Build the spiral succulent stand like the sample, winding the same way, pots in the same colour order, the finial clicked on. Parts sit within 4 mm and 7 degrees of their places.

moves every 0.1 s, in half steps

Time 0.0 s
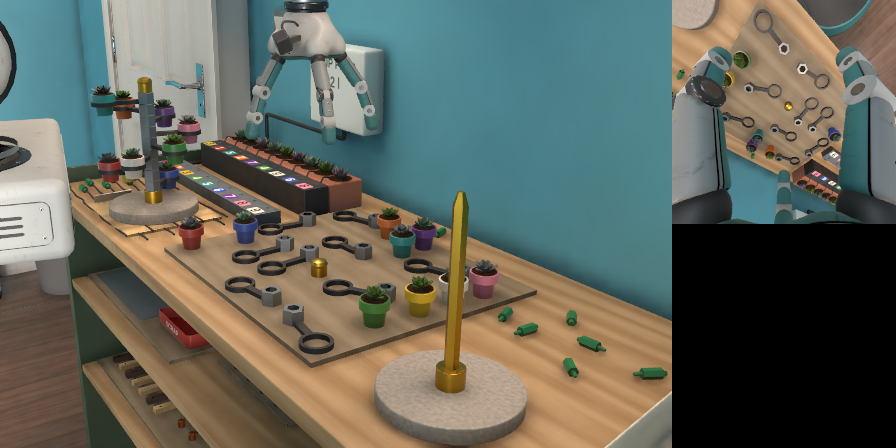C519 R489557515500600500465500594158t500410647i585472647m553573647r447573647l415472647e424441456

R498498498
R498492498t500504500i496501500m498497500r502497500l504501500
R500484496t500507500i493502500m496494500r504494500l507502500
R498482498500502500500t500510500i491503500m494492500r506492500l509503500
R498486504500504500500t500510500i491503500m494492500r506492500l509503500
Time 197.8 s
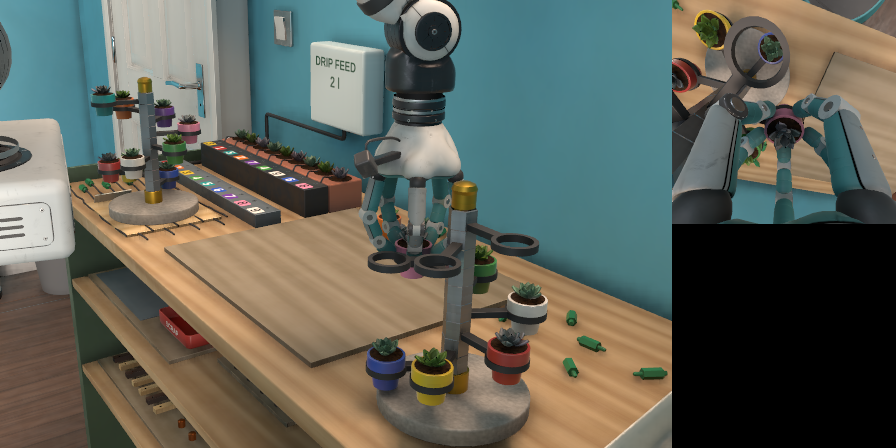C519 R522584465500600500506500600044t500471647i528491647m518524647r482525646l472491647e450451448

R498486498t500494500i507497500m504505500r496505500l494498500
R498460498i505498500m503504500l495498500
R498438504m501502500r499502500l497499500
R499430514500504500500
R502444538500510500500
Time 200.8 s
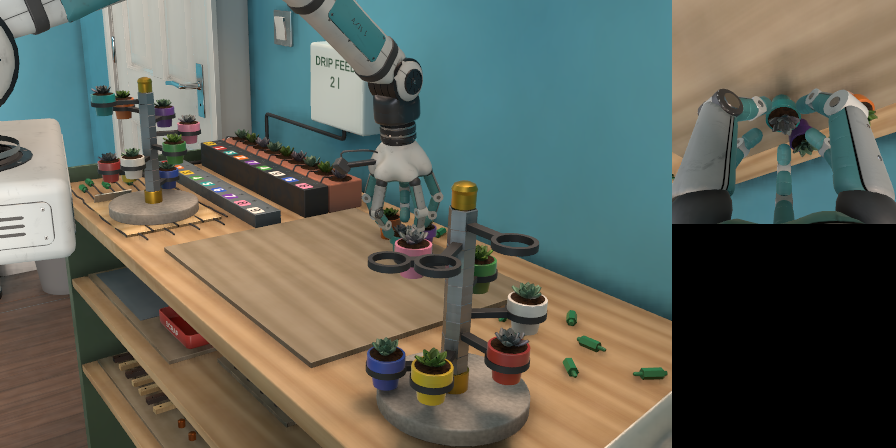C519 R527612563508599508571488570054t500465647i533489646m520528647r480528646l467489647e461494496

R498530498
R498520498
R498510496
hold
hold
R500496498t500503500i499500500m499498500r501499500l502501500
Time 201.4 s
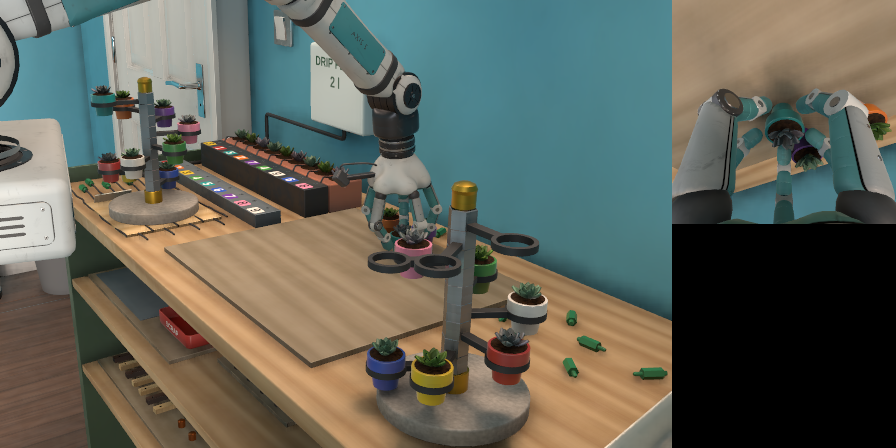C519 R527616563509599509571488570054t500465647i533489646m520528647r480528646l467489647e462497497

Rt500506500i496501500m497495500r503496500l505502500
Rt500506500i492502500r505493500l508503500
Rt500506500i491503500m497495500l505502500
Rt500506500i496502500m496495500l505502500
Rt500502499i499501499m498498499r501498499l502500499
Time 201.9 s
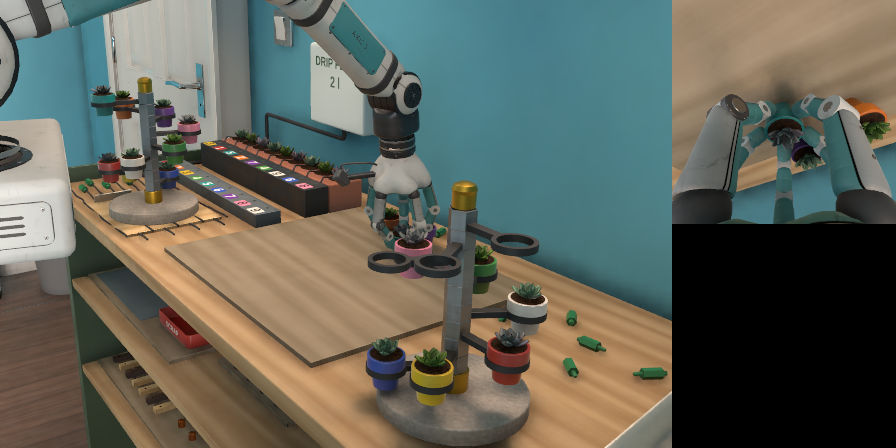C519 R527616563509599509571488570042t500472648i527491647m517524648r483524647l473491647e462497497

Rt500505497i494502497m495494497r504493497l508502497
Rt500509495i489503495m492490494r508489494l512504494
R500494498t500511495i487504494m491488493r509488493l514505493
R498474498
R498448496
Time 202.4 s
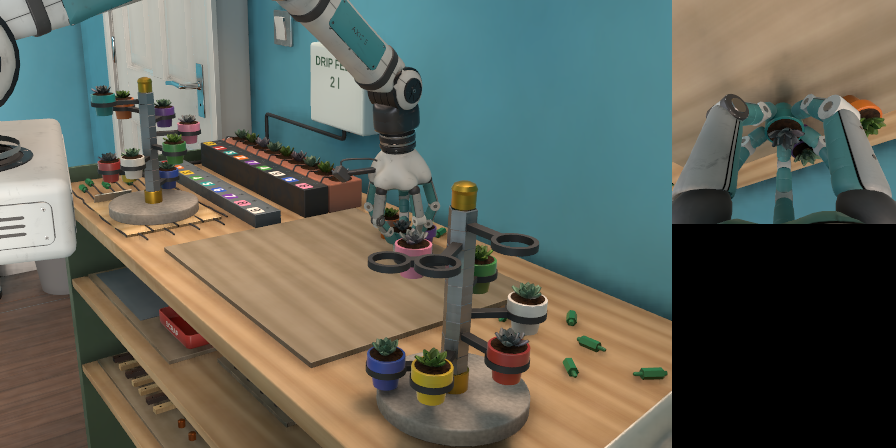C519 R528613563509599509571488570039t500473647i526491646m517522647r484522646l474492646e462496497

R499416490r508489494
R501392482500498500500
R504384460
R506390436500496500500
R511400415
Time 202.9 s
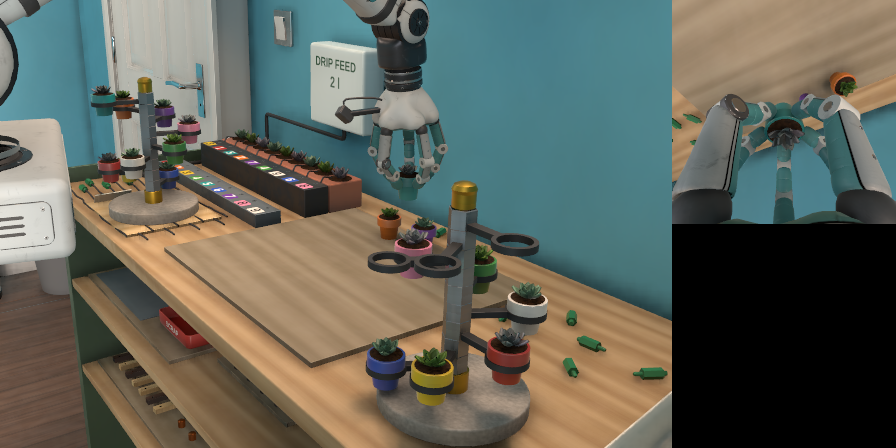C519 R528588555509599509569487571039t500473647i526491646m517522647r484522646l474492646e457476488

R512410401498496502500
R514422391498494502500
R514430387500494500500
R513436383500494500500
R515440381498494500500
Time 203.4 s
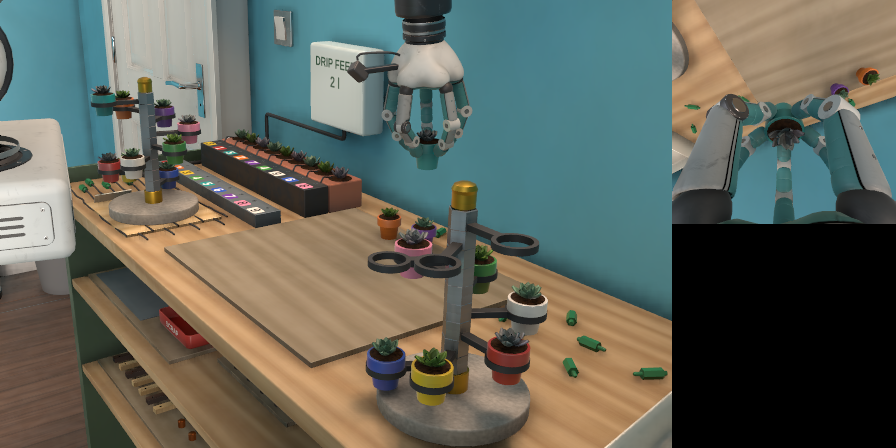C519 R533565522508599510565487575039t500473647i526491646m517522646r484522646l474492646e451458469

R515444379498494500500
R515448379498494500500
R515452375498494502500
R517458375500494502500
R517462373500494500500
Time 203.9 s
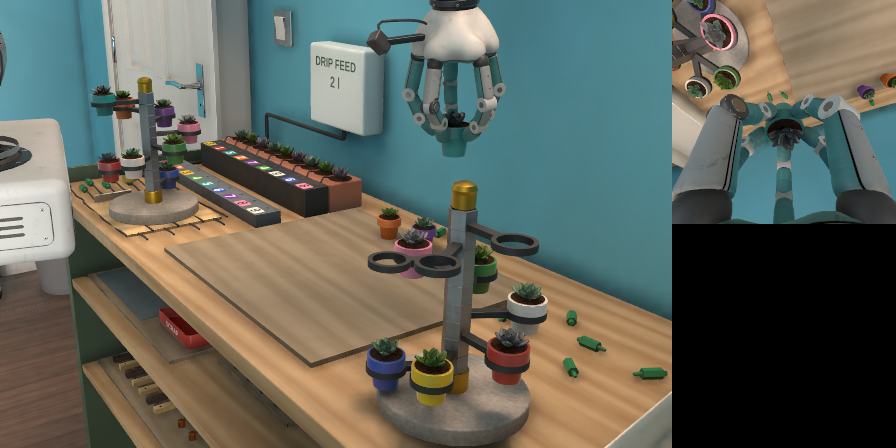C519 R538552489507599510561487578039t500473647i526491646m517522646r484522646l474492646e445449453

R517466371498494500500
R515472371498494500500
R517476371
R517482369500496500500
R517488371500494500500
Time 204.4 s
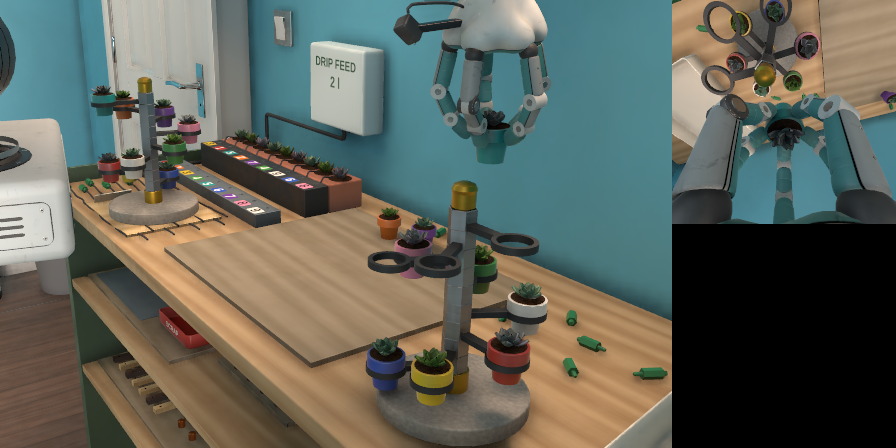C519 R542546454507599511557487581039t500473647i526491646m517522646r484522646l474492646e443447441

R513500379498496500500
R512512393498498500500
R510528425
R505542456
R501544480498498498500
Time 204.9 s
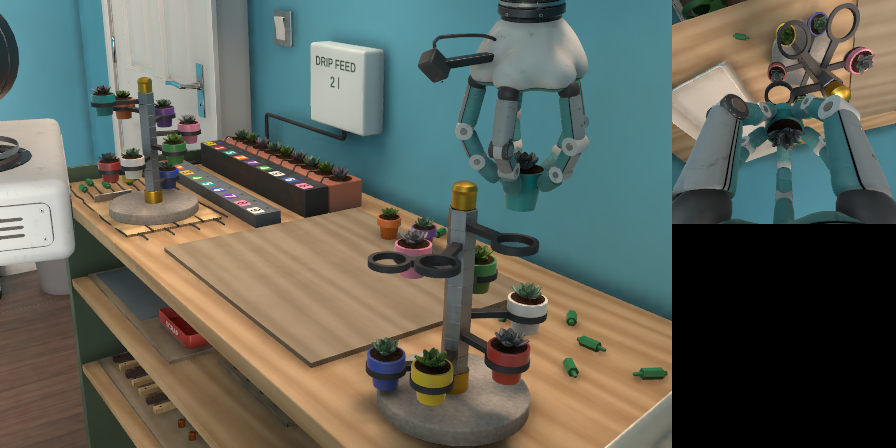C519 R545553432506599511555488583039t500473647i526491646m517522646r484522646l474492646e448450434

R496538494
R496520500
R498506502
hold
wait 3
R496498500
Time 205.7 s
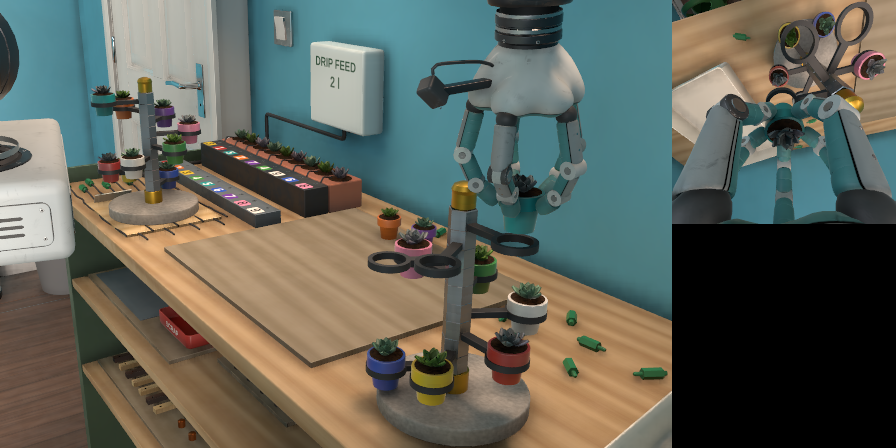C519 R545558432507599510554488583039t500473647i526491646m517522646r484522646l474492646e450451434

hold
hold
R498498500
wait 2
R496508498500500502500
R494520496
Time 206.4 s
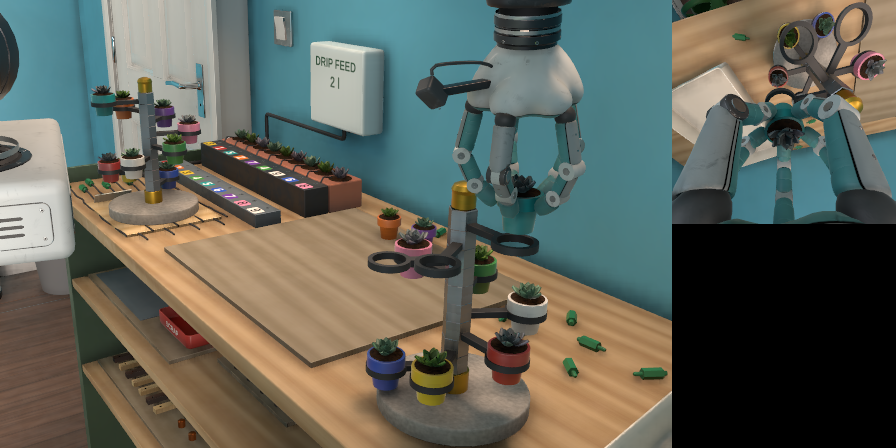C519 R545559432506599510554488583039t500473647i526491646m517522646r484522646l474492646e450451434

R496528496
R498528498
R500524498
R498518500
R498508500
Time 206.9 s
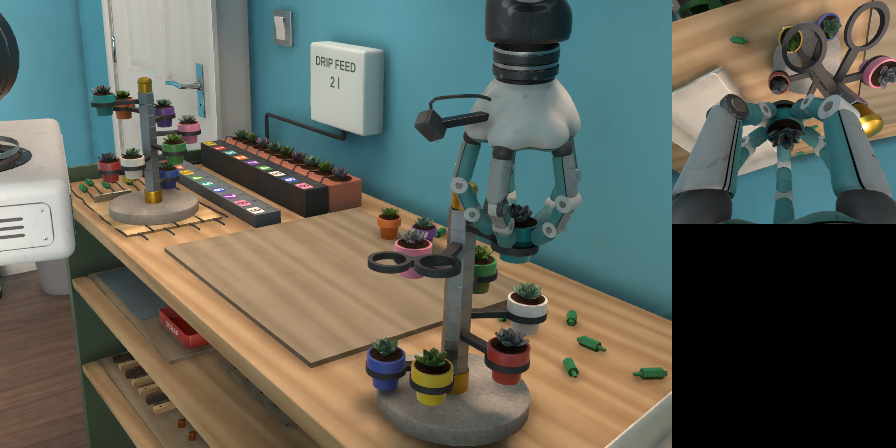C519 R545566432506599510555489583039t500473647i526491646m517522646r484522646l474492646e453453433

hold
hold
R498498498t500505498i493502497m496494497r504494497l506502497
R498500498t500500501i499500500m500499500r500499500l501500500
Rt500499500i501500500m500501500r500501500l499500500
Rm500501500r500501500
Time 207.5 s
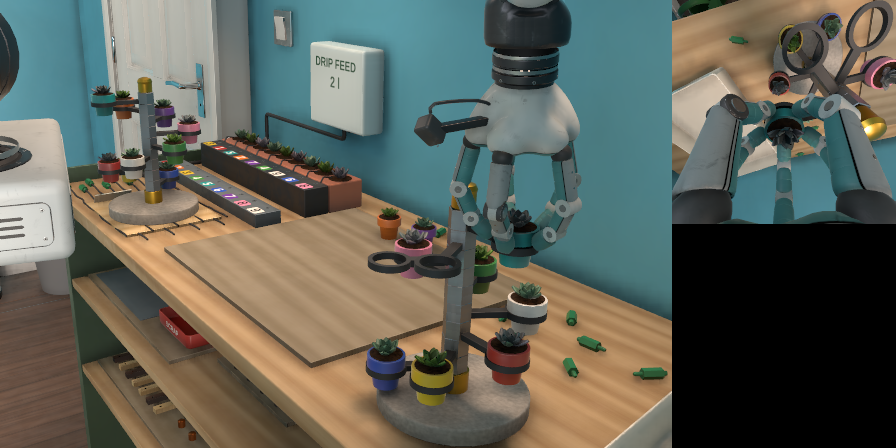C519 R545567432506599510554488583043t500471647i528491646m518524647r483524647l473491647e453453433

R498498500t500500499i501500500m500501500r500501500l499500500
Rt500499500m501501500r499501500
Rt500495500i504498500m503504500r497504500l496498500
R498486500t500494500i505498500l495498500
R498464498i504499500
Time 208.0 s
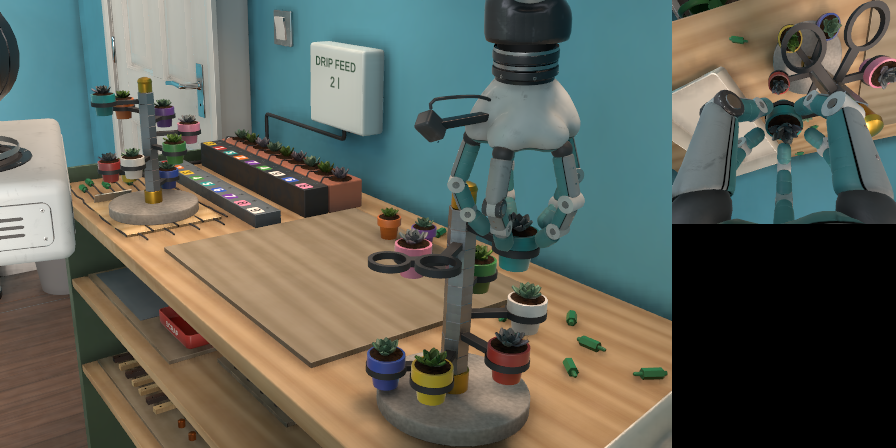C519 R545565432506599510554489583052t500466647i532489646m520528647r480528647l469490647e453453433

R498438500
R496418506
R495416520
R496434542
R496462568
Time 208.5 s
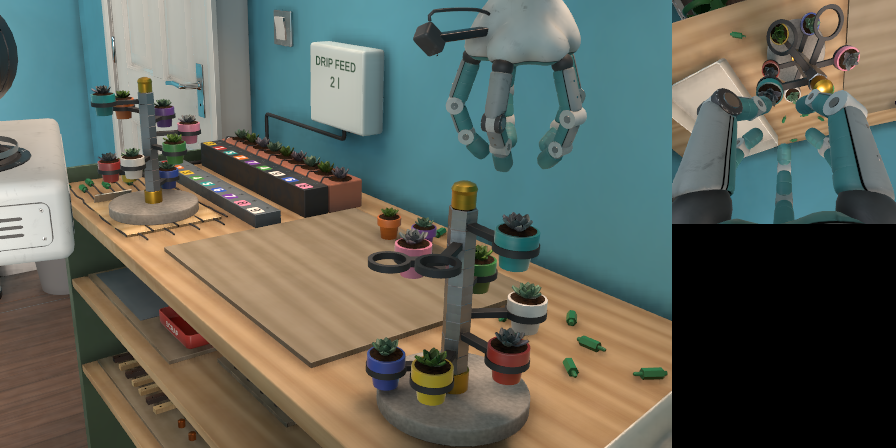C519 R544546439506599510555488583054t500465647i533489647m521528647r480528647l467489647e446448435

R493492595
R492518613
R491538621
R491548621
R491552619
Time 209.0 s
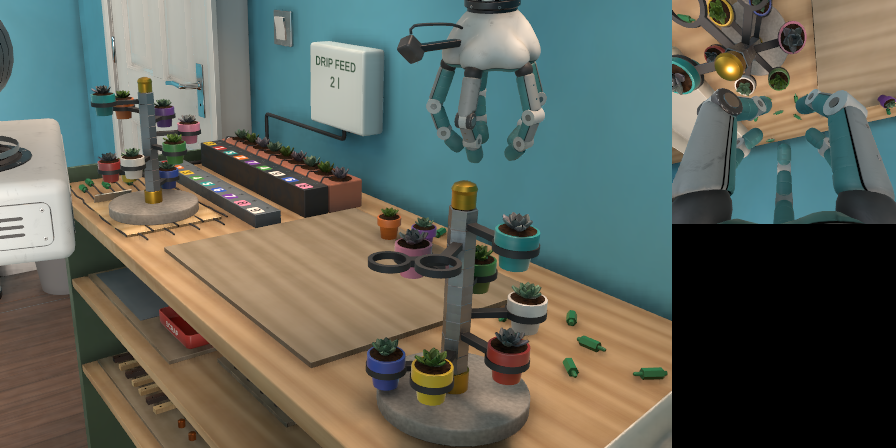C519 R543554471506599509555489583054t500465647i533489647m521528647r480528647l467489647e447449445

R493554619
R493554619500500498500
R493554619
R493554619
R491554617502500498500
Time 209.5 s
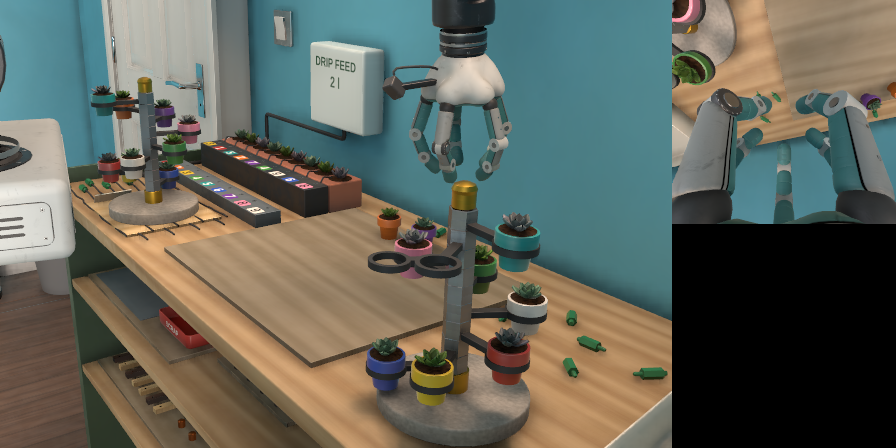C519 R541568501506599508555490583054t500465647i533489647m521528647r480528647l467489647e455457460

R493554617
R493554617
R493556617
R493556617502500498500
R493554617
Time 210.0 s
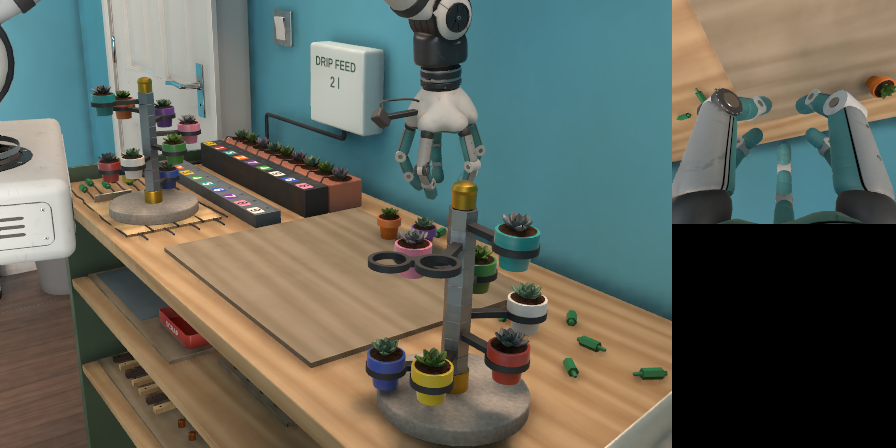C519 R539586537507599509555489583054t500465647i533489647m521528647r480528647l467489647e461473478

R493554617500500498500
R492556615
R494554611502500498500
R496548598
R494542576
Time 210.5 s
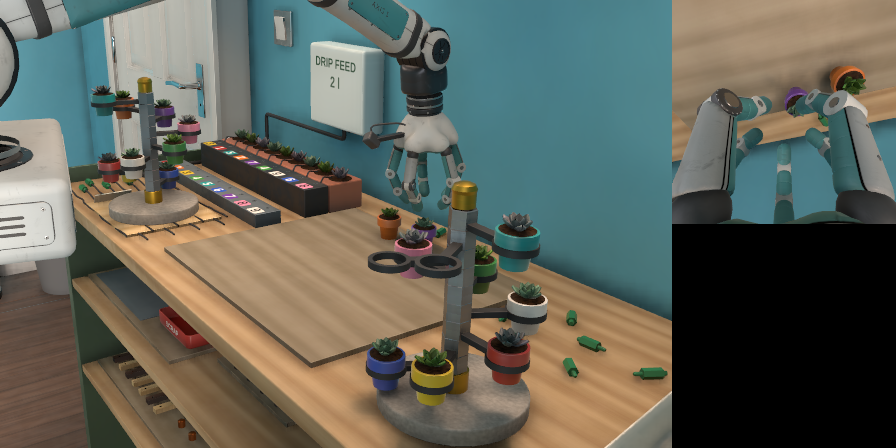C519 R538601568508599508555489583054t500465647i533489647m521528647r480528647l467489647e464498495

R497532546
R497520522
hold
R500500498
hold
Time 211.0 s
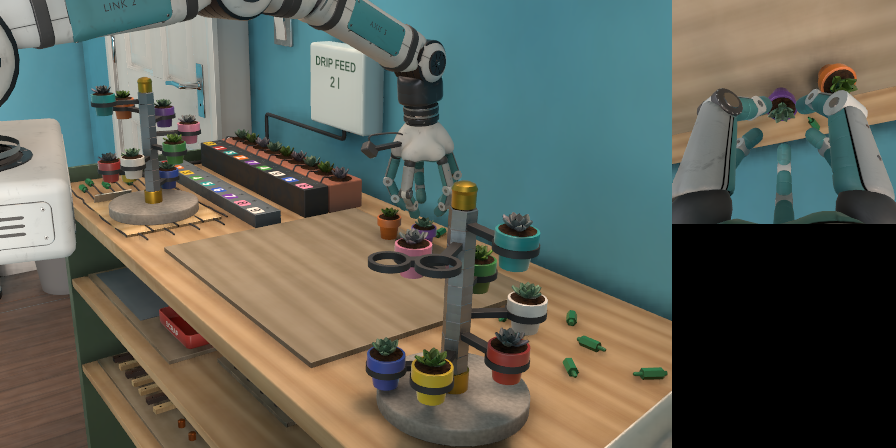C519 R538605573508599509555488583054t500465647i533489647m521528647r480528647l467489647e464508499

hold
hold
R498496496
R500496494
hold
R500496496
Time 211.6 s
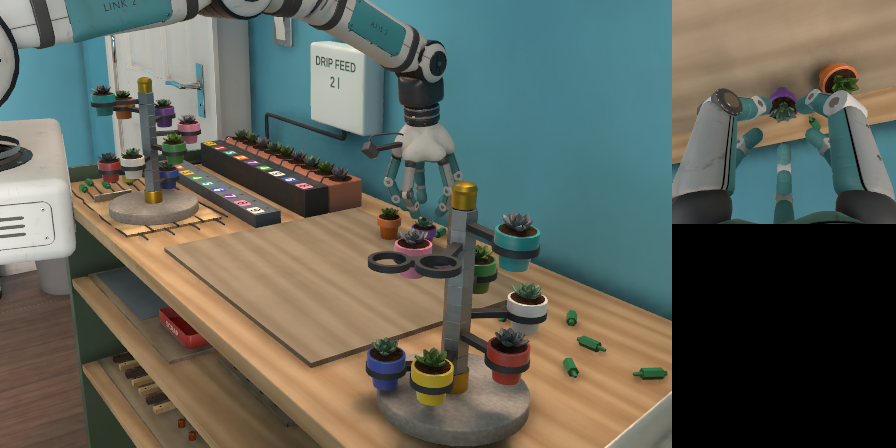C519 R538605572508599509555488583054t500465647i533489647m521528647r480528647l467489647e464508499

hold
hold
R498514496
R498532496
R498540498
R498538498
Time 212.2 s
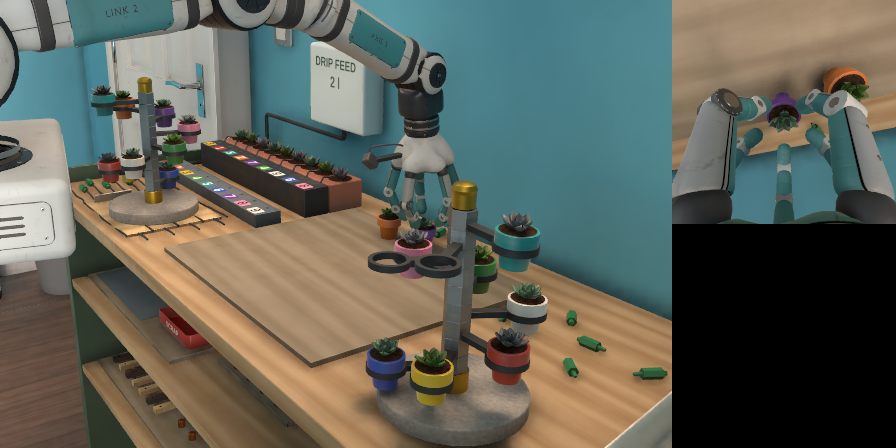C519 R538610572508599509555488583054t500465647i533489647m521528647r480528647l467489647e465512499

R498530496
R498518496
R498508496
hold
hold
Rt500502500i499501500m498498500r501498500l502501500
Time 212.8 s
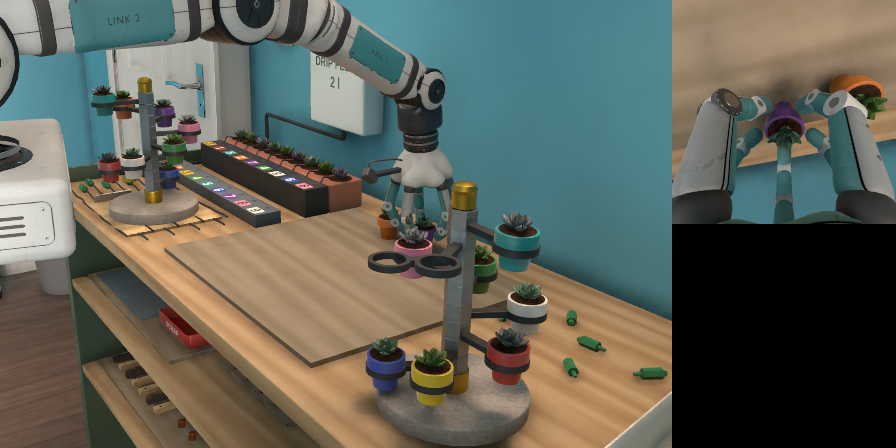C519 R538616572508599509555488583054t500465647i533489647m521528647r480528647l467489647e465516500

Rt500506500i495502500m496495500r503495500l505502500
Rt500509500i492503500r505493500l505502500
Rt500506500i495501500m496495499r503496500l505502500
Rt500506500i495501500m496495500r503495500l505502500
Rt500502499i499500499m499498499r501498499
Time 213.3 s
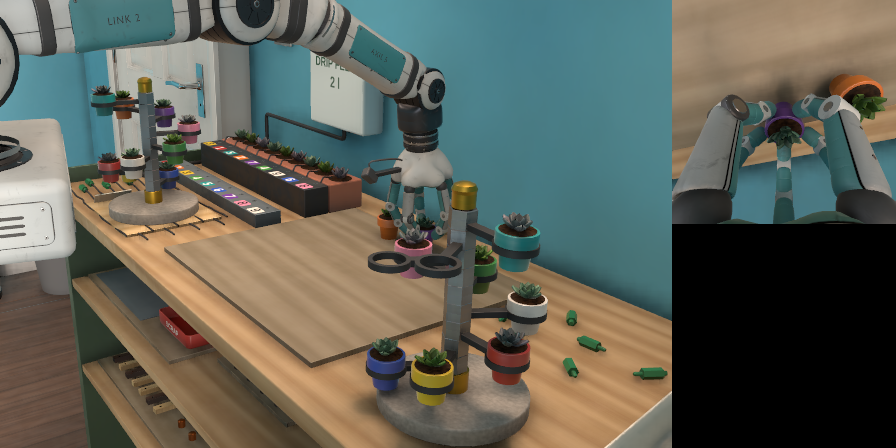C519 R538616572508599509555488583041t500472648i527491647m517524648r483523648l473492647e465516500

Rt500505497i494502497m496494497r505494497l505501497
Rt500509496i488504495m493490494r508490494l510503495
R498496496i489503496r507491495
R498480494t500508497i490503496l508503496
R497462486500502500500
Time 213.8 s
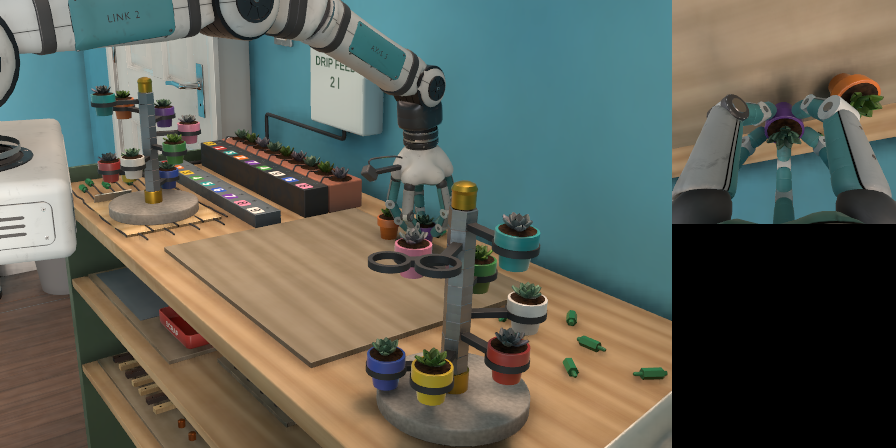C519 R538614572508599509555488583040t500473647i527491646m516523647r484523647l474492646e465514499

R492448462500506500500m494492496
R486442437500510500500
R481438415500512500500
R478436399498516500500t500509496i489504495m493490495r507490495l510503496
R478436387498520502500t500510495i488504494m492489494r508489494l511503495
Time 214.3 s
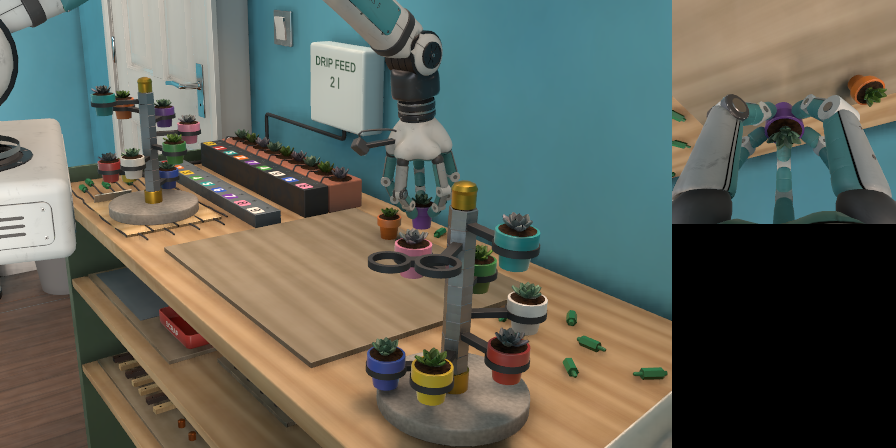C519 R534600554510599508563488577039t500473647i527491646m516523647r484522647l474492646e462486490

R475438383500522502500t500511495i486505494m492488494r509488494l512504495
R475438379498526502500
R475438379498528502500i487504494
R475438379498528502500
R475440379498528500500
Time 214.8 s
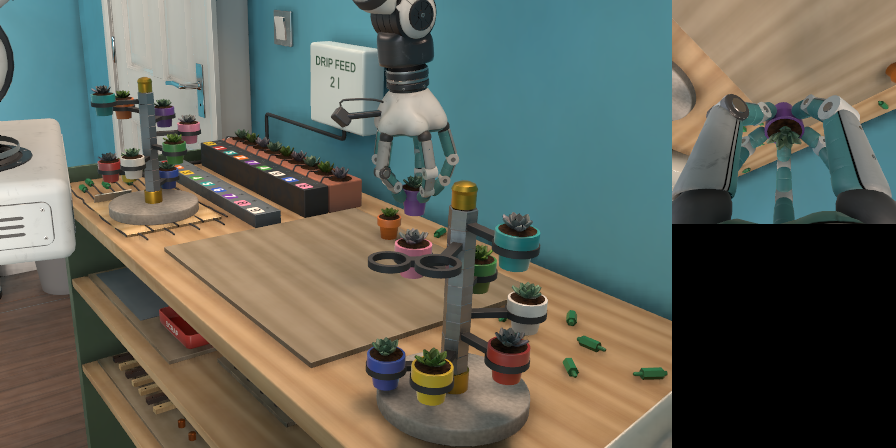C519 R528583522510599505579489560039t500473646i526492646m516523647r484522647l474492646e453461472

R475440379498528500500
R475440379498528502500
R477444377498528502500
R477448375498528500500
R477454373498526500500
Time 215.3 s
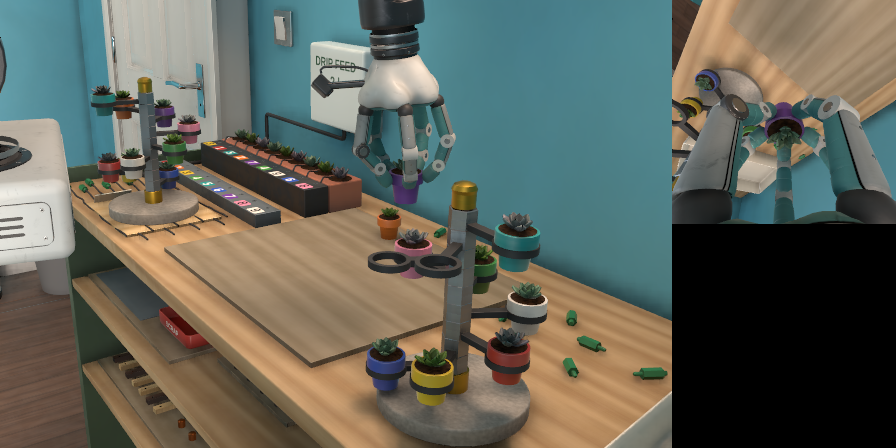C519 R521567485512599502593488535039t500473646i526492646m516523647r484522647l474492646e438446454

R475460371500524500500
R475472371500522500500
R475488371498520500500
R479502385498516500500
R485514409498512500500
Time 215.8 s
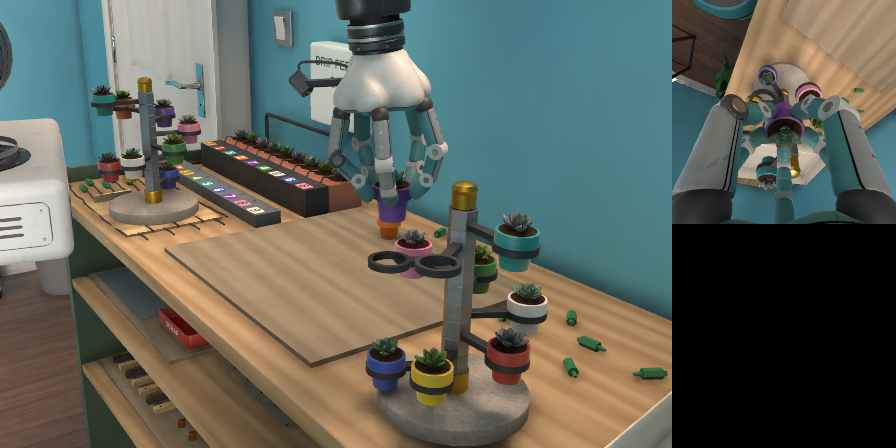C519 R514563453512599500598488518039t500473646i526492646m516523647r484522647l474492646e426440441

R489524441498508500500
R496530470
R497522490
R500510498
R498500498
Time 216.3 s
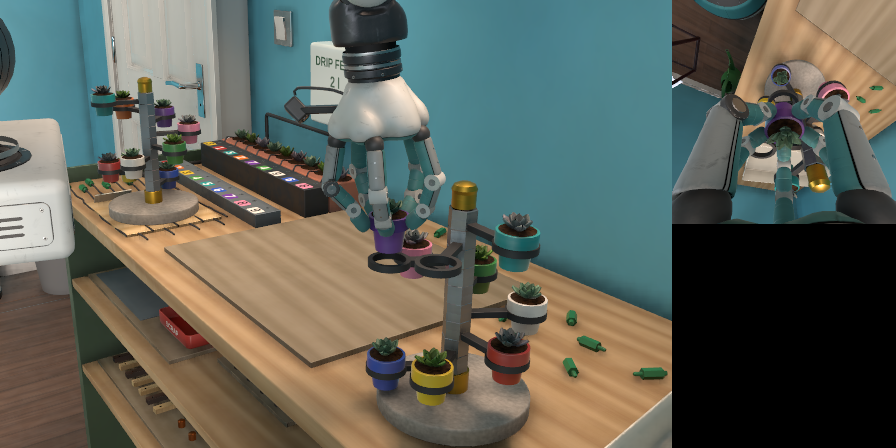C519 R513569447512599499598488515039t500473646i526492646m516523647r484522647l474492646e428441440

hold
hold
hold
R500498500
hold
R498500500
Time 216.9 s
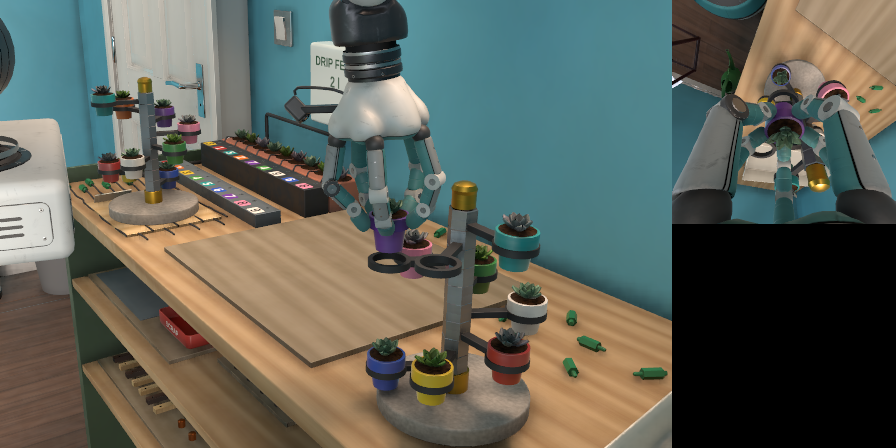C519 R513569447512599499598488515039t500473646i526492646m516523647r484522647l474492646e428441440

hold
hold
R500500498
R500510496
R500520496502500500500
R500528498
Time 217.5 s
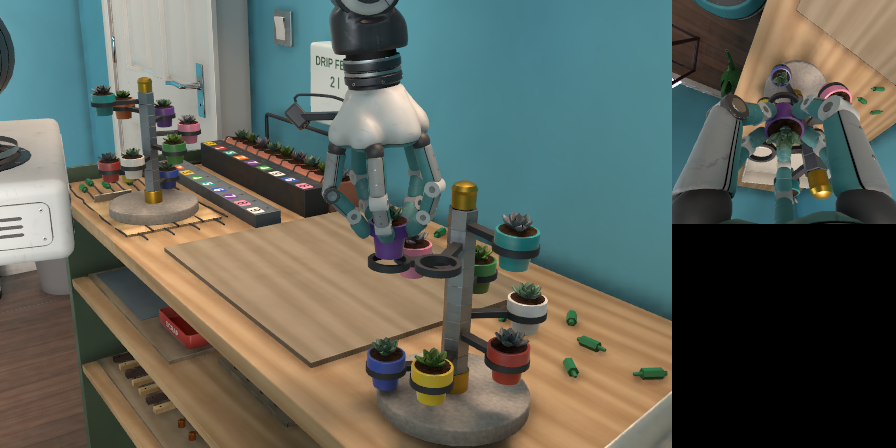C519 R514571447512599500598488515039t500473646i526492646m516523647r484522647l474492646e430441440

R498530498
R498524498
R498516498
R498508498
hold
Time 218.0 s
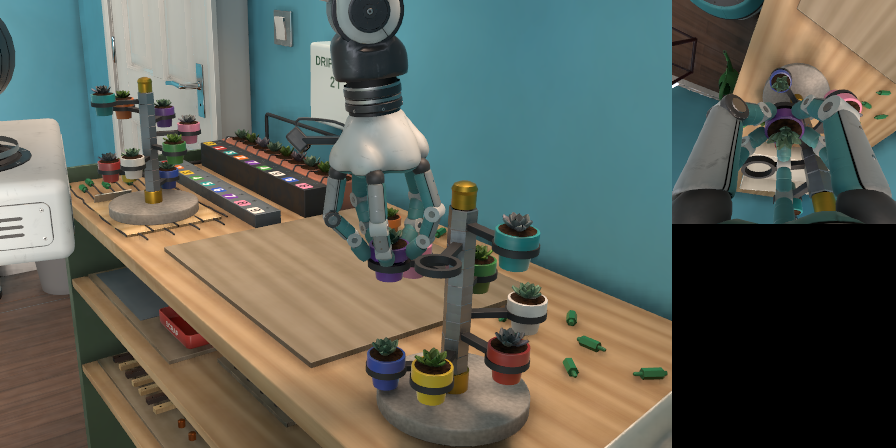C519 R514577447512599500598488515039t500473646i526492646m516523647r484522647l474492646e434443440

hold
hold
R498500498t500505498i493502497m496494497r505494497l506502498
Rt500500501i499500500m500499500r500499500l501500500
Rt500499500i501500500m500501500r500501500l499500500
Rm500501500r500501500
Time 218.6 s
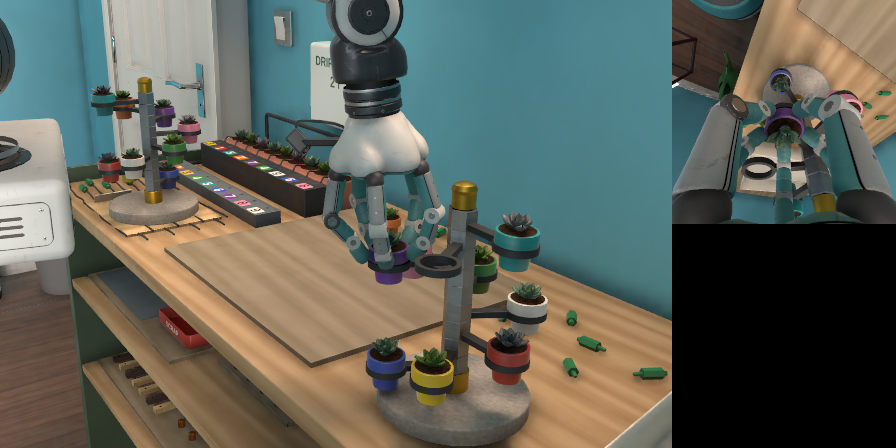C519 R514578447512599500598488515042t500471647i528491647m517524647r483523647l473491647e435443440

Rt500500499i501500499r500501499l499500499
Rt500499499m501501499r499501499
Rt500495500i504498500m503504500r497504500l496498500
R498486500t500494500i505498500r497504500l495498500
R498464500
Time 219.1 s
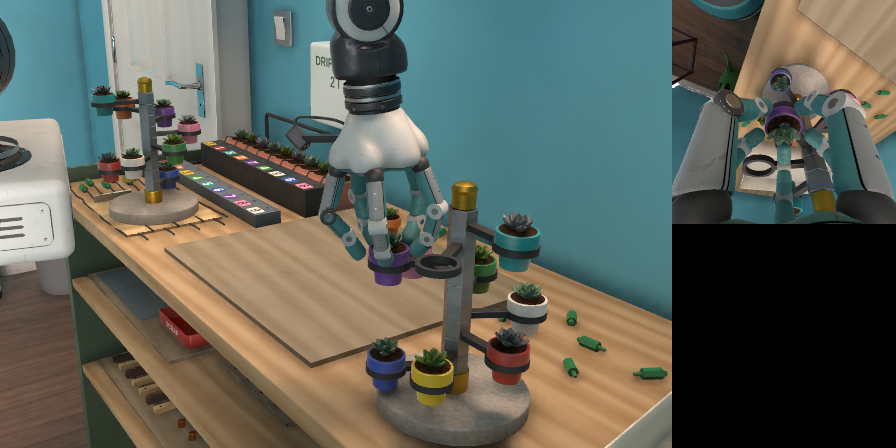C519 R513576447512599500598488515052t500466647i532490646m520528647r480527647l469490646e434443440

R498448506m501501500
R495444520
R491454549
R487472583
R484492611
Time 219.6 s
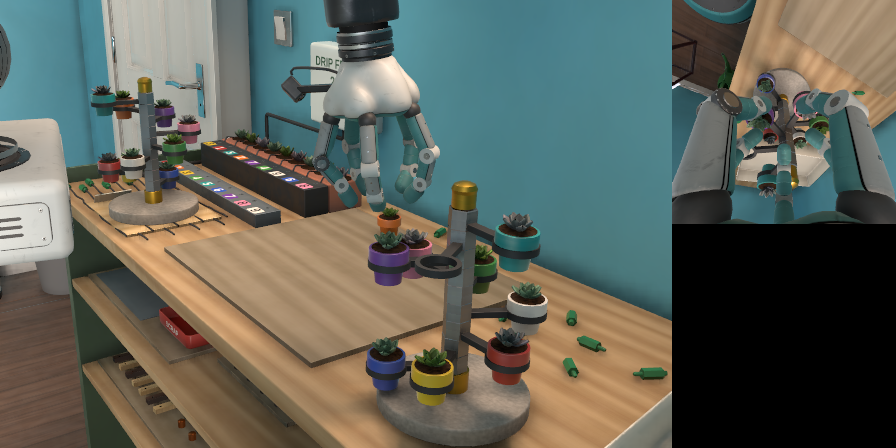C519 R512565461513599500598488515054t500465647i533489646m520528647r480528646l467489646e425440442

R481506623
R481518627502500502500
R481524627504498502500
R485528627
R489530627504496502500
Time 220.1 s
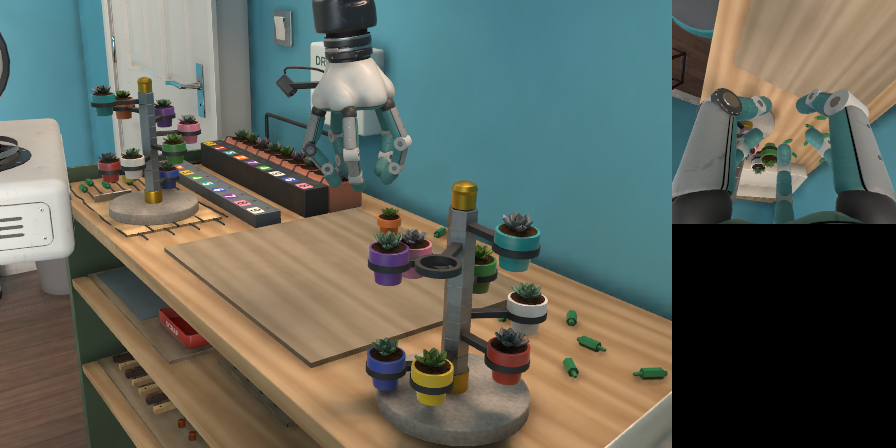C519 R507571497511599500598489516054t500465647i533489646m520528647r480528646l467489646e431443454

R495534626504496502500
R499536624506496502500
R505538624506496502500
R513538621506496502500
R519542621506494500500
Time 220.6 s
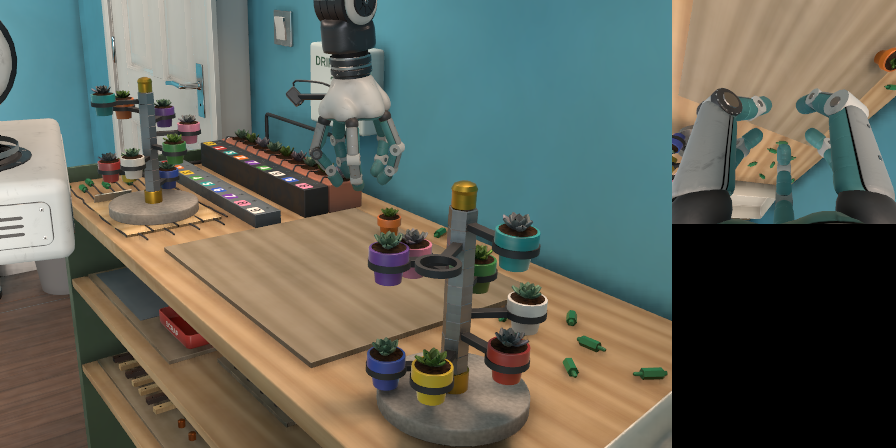C519 R509581532510599504598490519054t500465647i533489646m520528647r480528646l467489646e442454473

R525544621506494500500
R529546619506496502500
R535546616506496502500
R534546612
R534546608504496500500
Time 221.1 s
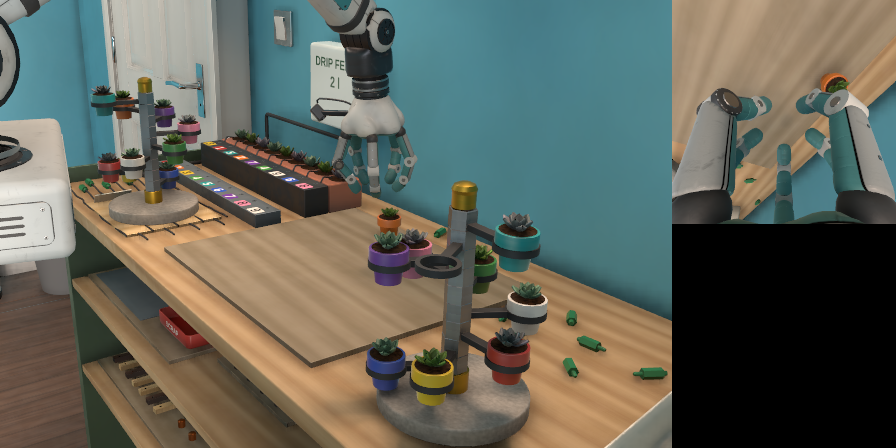C519 R517594565508599507597491523054t500465647i533489646m520528647r480528646l467489646e452477492

R532544600504496500500
R529540586504498500500
R524536573504498500500
R517530549
R510524528
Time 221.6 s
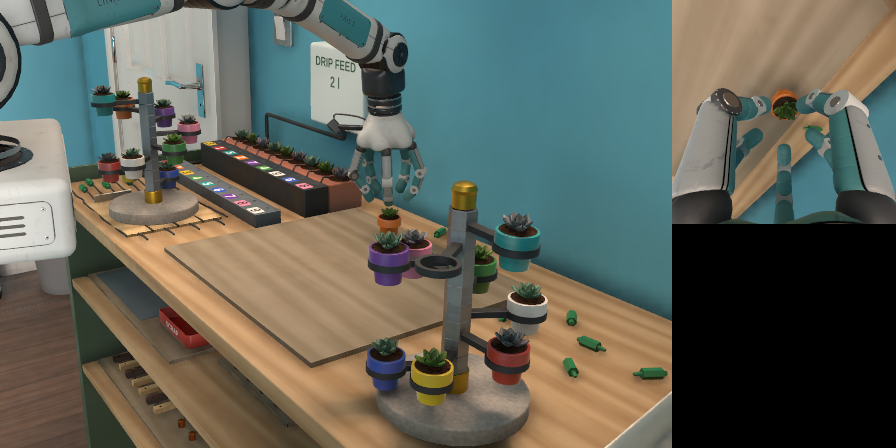C519 R523604585507599508597491525054t500465647i533489646m520528647r480528646l467489646e457505504

R503512510
R500502500
hold
hold
hold
hold
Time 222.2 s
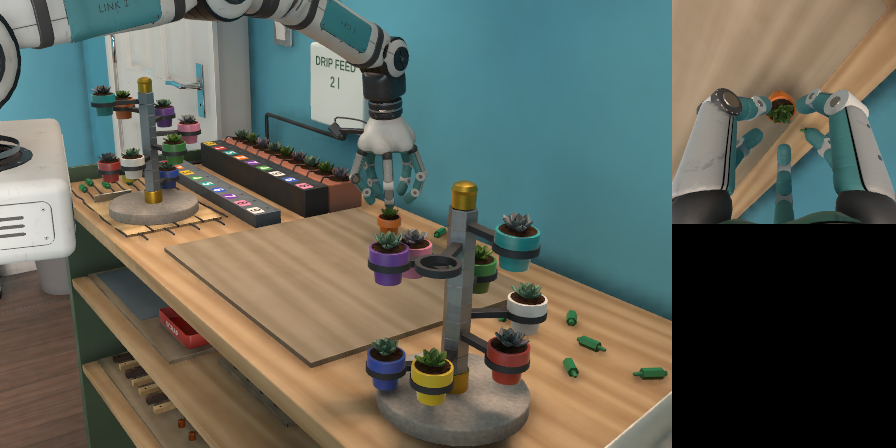C519 R523605586508599509596490525054t500465647i533489646m520528647r480528646l467489646e457509505

R500514496
R500530496
R500540498
R500536498
R498530496
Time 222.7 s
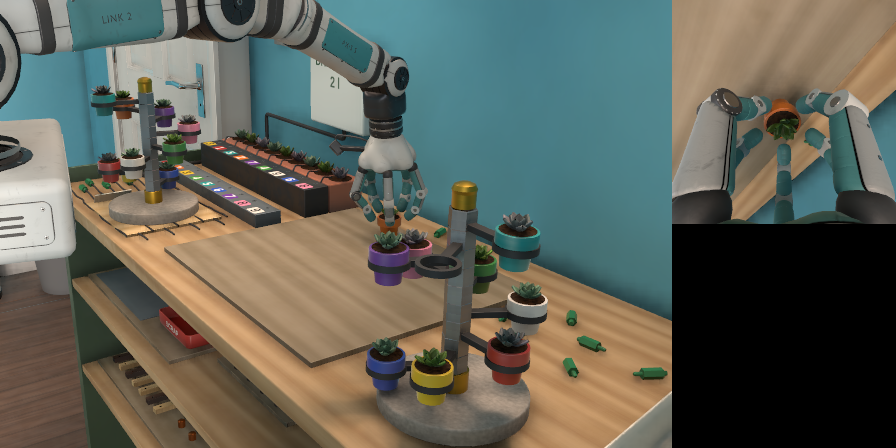C519 R524613586507599509596491525054t500465647i533489646m520528647r480528646l467489646e458516506

R498520496
hold
hold
hold
R498498496
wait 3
Rt500504500i498501501m498497500r502497500l502501501
